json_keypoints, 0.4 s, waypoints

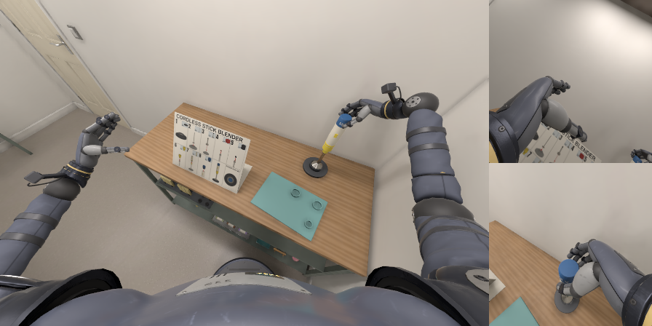R 653 -407 352, 10 53 -84, 98 -19 0, 59, tips 19 9 124, 23 82 125, 4 83 125, -12 76 122, -28 94 107. L 502 385 436, 43 -90 6, -80 -41 -43, 96, tips 15 12 123, 21 -106 124, 4 -106 125, -13 -107 122, -28 -104 102. Camera 122 -1 810, 57 0 -82, -1 -100 0
{"right": {"points": [640.7, -471.1, 452.7, 614.5, -399.3, 352.2, 691.6, -414.5, 351.9], "thumb": [19.4, 9.2, 123.8], "index": [23.3, 82.4, 125.2], "middle": [4.5, 83.3, 124.6], "ring": [-12.3, 76.3, 121.7], "little": [-27.7, 93.9, 107.4]}, "left": {"points": [449.8, 493.0, 429.1, 455.2, 361.0, 411.1, 548.4, 409.0, 460.8], "thumb": [15.0, 12.0, 123.1], "index": [21.1, -105.6, 124.2], "middle": [4.0, -106.2, 125.3], "ring": [-12.6, -106.9, 121.5], "little": [-28.1, -104.4, 102.2]}}

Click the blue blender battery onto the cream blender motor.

{"right": {"points": [639.9, -472.2, 455.0, 614.7, -400.6, 354.5, 689.7, -415.4, 354.3], "thumb": [15.7, 10.9, 124.4], "index": [20.9, 82.7, 125.3], "middle": [4.5, 83.4, 125.0], "ring": [-12.3, 82.1, 121.4], "little": [-27.8, 87.7, 109.5]}, "left": {"points": [450.0, 492.9, 428.8, 455.3, 360.9, 410.8, 548.5, 408.9, 460.5]}}
